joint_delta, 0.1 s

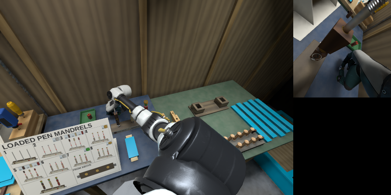R joints 25 29 64 48 -69 -62, 509 -429 836, 1 -18 -98, 73 68 -12, 2, tips 18 34 106, 19 57 108, 7 45 65, -10 42 57, -22 41 52. Torso joints 447. Base. Head -58 45. Camera 35 -74 1552, 38 -60 -71, -85 -53 0

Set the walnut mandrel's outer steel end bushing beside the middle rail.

R478518584489479602498t501503498i500497498m500500500r500500500l501499501 B500500500
